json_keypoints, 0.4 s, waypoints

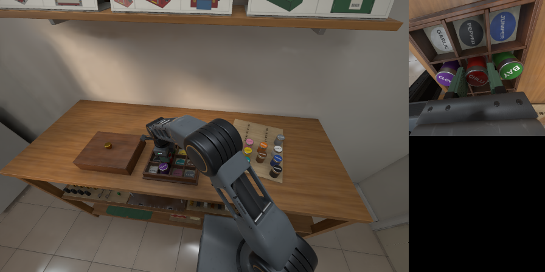R 411 408 953, 0 0 -100, 100 0 0, 40. Base. Camera 18 177 1569, 66 8 -75, 13 -99 0
{"arm": {"points": [410.5, 407.8, 1073.0, 381.0, 408.2, 952.8, 441.2, 408.1, 953.1]}, "base": [0.0, 0.0, 0.000]}

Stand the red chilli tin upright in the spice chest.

{"arm": {"points": [410.6, 407.9, 1065.5, 373.5, 408.4, 945.4, 448.7, 408.2, 945.7]}}
